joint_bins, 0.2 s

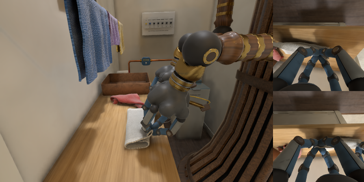R joints -29 -9 -17 101 -20 -71 3, 463 70 920, 45 6 -89, 61 71 36, 9, tips 0 -16 176, 13 -3 174, -1 13 175, -12 1 174. L joints 15 -18 -2 109 16 -72 -62, 498 245 915, 37 -20 -90, -61 69 -40, 5, tips 0 14 177, 8 2 174, 0 -10 175, -13 -3 176. Torso joints 667. Base. Camera 534 632 1202, 3 -93 -36, -100 -2 -3

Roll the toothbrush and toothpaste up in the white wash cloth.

127 128 127 130 126 125 128 0 128 128 128 128 128 128 128 128 128 128 128 128 127 128 127 132 123 125 131 0 128 128 128 128 128 128 128 128 128 128 128 128 128 128 128 128
